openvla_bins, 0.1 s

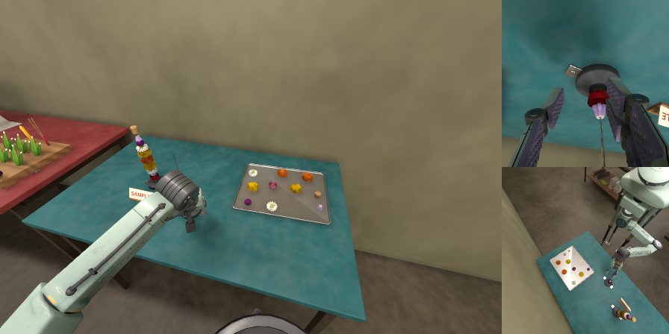R -194 139 643, -14 36 92, -96 17 -21, 48. Base. Head 8 39. Camera 598, 0 -77 -63

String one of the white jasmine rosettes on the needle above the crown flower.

145 126 132 128 131 131 118 128 128 128 128 128
